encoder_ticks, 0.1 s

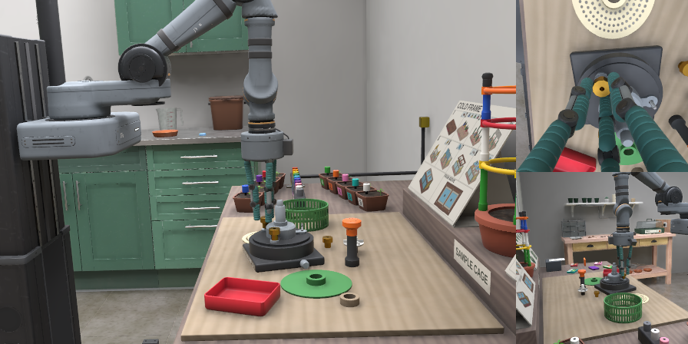R joints -2 -2 45 136 -1 -2 44, 473 27 108, 0 0 -100, 61 79 0, 25. Torso joints 883. Base. Camera 514 -1223 439, -4 98 -18, 100 4 -4
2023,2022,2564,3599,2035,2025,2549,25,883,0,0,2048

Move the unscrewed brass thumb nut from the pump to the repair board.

2039,1995,2566,3599,2021,2024,2460,19,883,0,0,2048
